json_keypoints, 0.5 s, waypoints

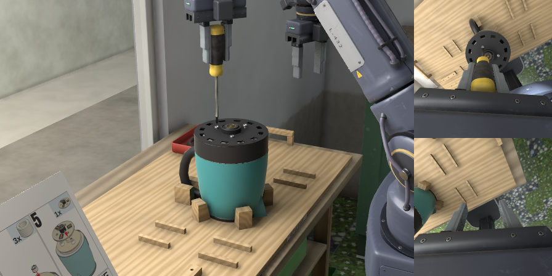R 427 -290 254, 0 1 -100, -42 -91 -1, 56. L 520 -9 346, 0 0 -100, -60 -80 0, 29. Base. Camera -36 1041 652, 45 -81 -38, -88 -48 -2
{"right": {"points": [427.0, -290.2, 374.2, 443.1, -255.0, 254.4, 410.8, -324.1, 254.0]}, "left": {"points": [519.6, -8.5, 465.9, 505.2, -28.6, 346.0, 534.7, 10.3, 345.9]}, "base": [0.0, 0.0, 0.000]}

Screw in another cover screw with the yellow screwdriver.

{"right": {"points": [426.8, -290.2, 374.1, 443.0, -254.9, 254.3, 410.7, -324.0, 253.9]}, "left": {"points": [520.1, -10.9, 464.0, 525.4, -19.6, 344.0, 515.4, -2.1, 344.0]}}
